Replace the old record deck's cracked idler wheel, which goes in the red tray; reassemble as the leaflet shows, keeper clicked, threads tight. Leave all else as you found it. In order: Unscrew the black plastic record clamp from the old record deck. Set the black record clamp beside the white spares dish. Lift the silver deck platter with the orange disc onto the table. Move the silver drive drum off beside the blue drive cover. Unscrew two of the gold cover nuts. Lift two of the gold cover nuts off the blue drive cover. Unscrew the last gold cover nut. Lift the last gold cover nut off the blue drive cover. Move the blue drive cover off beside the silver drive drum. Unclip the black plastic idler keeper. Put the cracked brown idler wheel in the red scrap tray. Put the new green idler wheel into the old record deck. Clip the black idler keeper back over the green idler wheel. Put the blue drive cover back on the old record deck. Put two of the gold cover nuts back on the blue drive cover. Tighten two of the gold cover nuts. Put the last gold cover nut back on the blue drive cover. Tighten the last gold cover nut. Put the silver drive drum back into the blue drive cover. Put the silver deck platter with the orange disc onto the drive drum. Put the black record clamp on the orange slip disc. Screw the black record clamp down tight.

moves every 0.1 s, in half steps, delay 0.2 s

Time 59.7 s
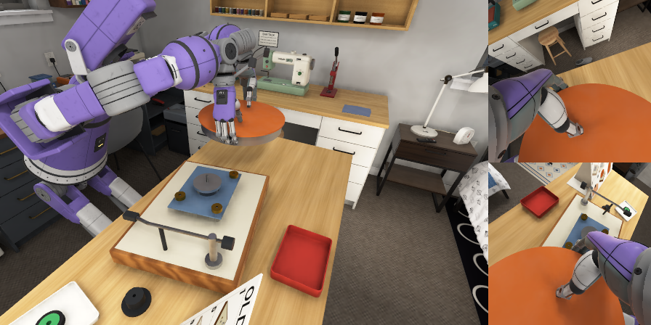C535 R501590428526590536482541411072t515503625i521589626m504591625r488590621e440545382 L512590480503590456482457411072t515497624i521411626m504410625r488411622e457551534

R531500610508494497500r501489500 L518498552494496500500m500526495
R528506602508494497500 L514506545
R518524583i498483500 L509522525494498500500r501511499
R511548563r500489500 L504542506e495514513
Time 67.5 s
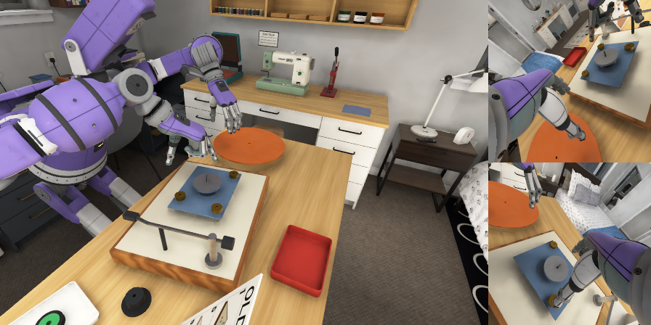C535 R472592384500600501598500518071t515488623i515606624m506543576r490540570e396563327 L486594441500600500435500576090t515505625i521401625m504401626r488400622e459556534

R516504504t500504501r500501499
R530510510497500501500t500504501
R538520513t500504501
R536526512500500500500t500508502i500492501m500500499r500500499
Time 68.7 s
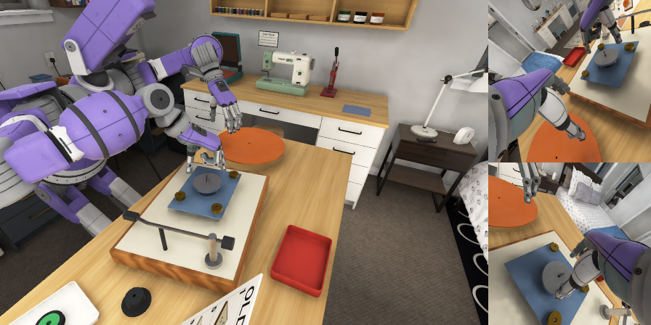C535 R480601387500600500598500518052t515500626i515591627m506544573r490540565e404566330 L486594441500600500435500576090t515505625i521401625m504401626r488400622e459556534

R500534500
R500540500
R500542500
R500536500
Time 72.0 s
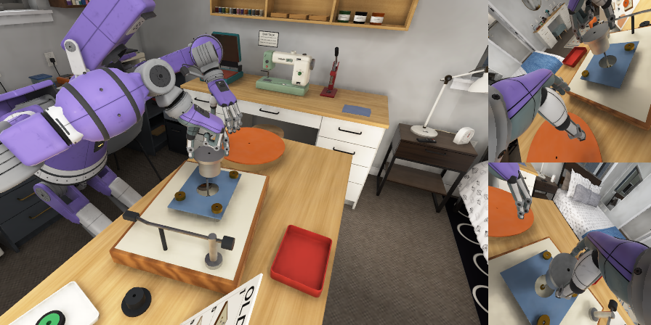C535 R486588386500600500598500518050t515502625i516590626m506545563r490542557e407560333 L487594441500600500435500576090t515505625i521401625m504401626r488400622e459555534

R594504480
R585520482
R562540486e532514522
R536564491e515526506
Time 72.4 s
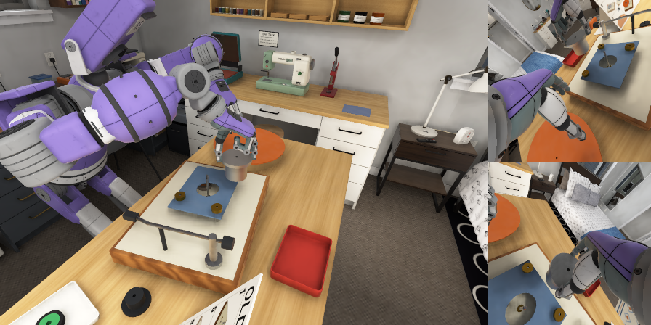C535 R505590382499600500598501518050t515502625i516590626m506545563r490542557e419561340 L487594441500600500435500576090t515505625i521401625m504401626r488400622e459555534

R515578495e502532494
R503586499e496534490
R500574500
R498550499
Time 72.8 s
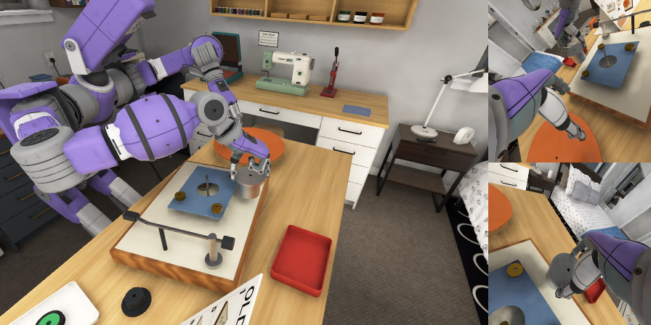C535 R510606381500600500598500518050t515502625i516590626m506545563r490542557e421567341 L487594441500600500435500576090t515505625i521401625m504401626r488400622e459556534

R499520502
R499508502
hold
R500500500
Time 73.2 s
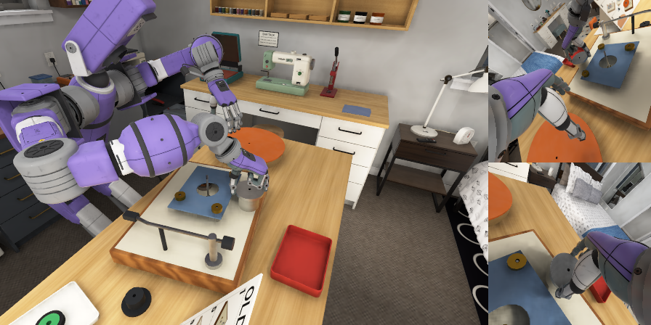C535 R510613381500600500598500518050t515502625i516590626m506545563r490542557e420571340 L487594441500600500435500576090t515505625i521401625m504401626r488400622e459556534

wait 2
Lt500502500i499498500m500511500r499506500
Lt500504499i497496499m500537486r500531495
Rt502526499i501475499r500501499 Lt500505499i495495499m501551463r501553474
Lt500505499i495496499m502538456r502549450
Lm502517469r502526456
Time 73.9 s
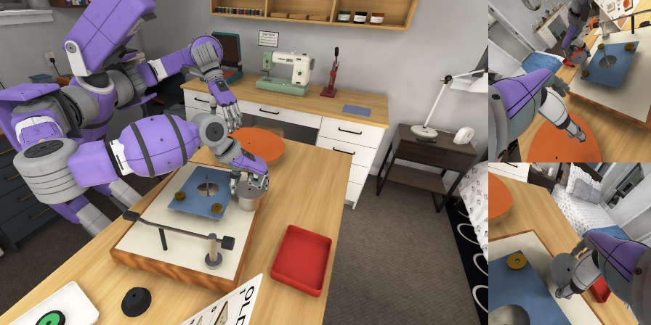C535 R510613381500600500598500518050t515502625i516590626m506545563r490542556e420571340 L487594441500600500435500576080t515508624i519398625m504428618r488422620e459556534

hold
Lm500502493r501501493
Lr500500495
Lm500500496
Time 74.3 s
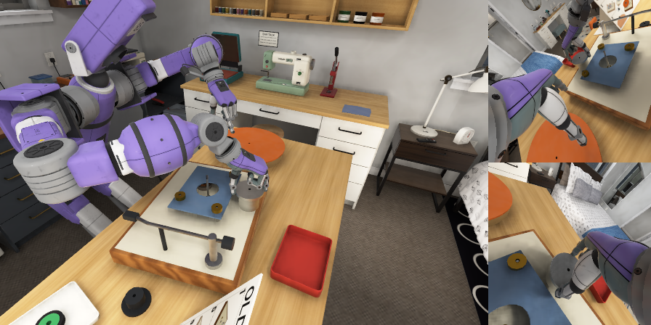C535 R510613381500600500598500518050t516502625i515590626m506545563r490543556e420571340 L487594441500600500435500576071t515512623i515396624m506456579r490460571e459556534

R500490500t500513500i500487500 L504504491500498500500t500490501i500505501r500499497
R497468501t499500500i500499500 L508510475500492500500t500484501i500511501
R489458500500498500500t500499500i500501500 L512514455500486500500t500485501i500511500e522488457
R471468497500496500500t500499500i500501500 L517518438500480500500t500487500i500507499e528484436
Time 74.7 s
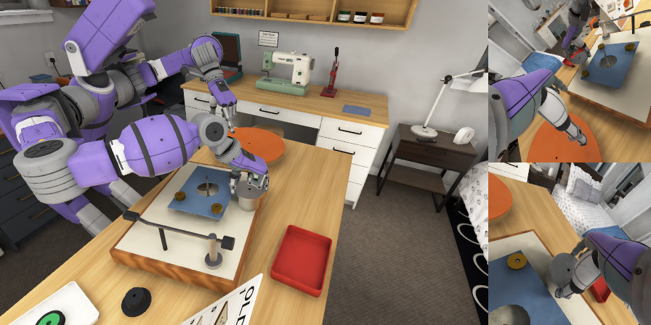C535 R510612381500600500598500518051t516502625i515591626m506545563r490543556e420570340 L487594440500600500434500575063t515507624i515401626m506456574r490460566e461556531

R447490494500492500500t500494500i500507500m500499503r500499503 L520522430500478500500t500488500i500508499e529486423
R420498489500488500500t500493500i500508500m500500506r500498506 L522528425500476500500t500493500i500511500
R401498488500484500500i500506499m500500506r500497507 L522526425500476500500t500495500i500505500
R390502488501482503500t500497499m500500506r500498506 L521524427501476498500i500505500
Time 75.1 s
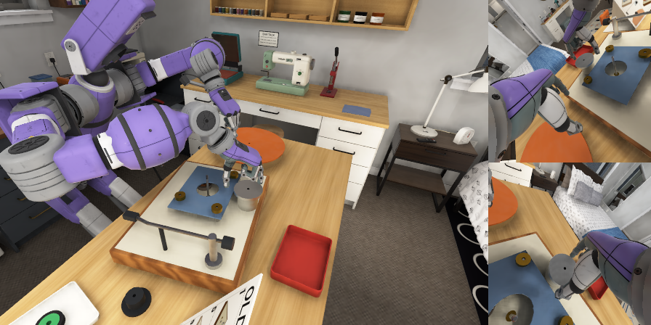C535 R502606380501600500597499523057t515498625i515596626m506544565r490543557e412568334 L491598426500600500424500565039t515489624i515413625m506456574r490459566e467553515

R386502488501482503500i500502499m500499505r500499504 L521524427499476497500t500489499i501511499m500500499r500500499
R386502488501482503500m500499504r500500503 L520524428498478499500t499500500i500502500m500500501r500501500e508502415
R400504492501482503500 L518520438498482499500t500491499i500509499m500500499r500500499
R419502493499486502500 L515514452501484498500t500504500i499496500m500500501r500500501
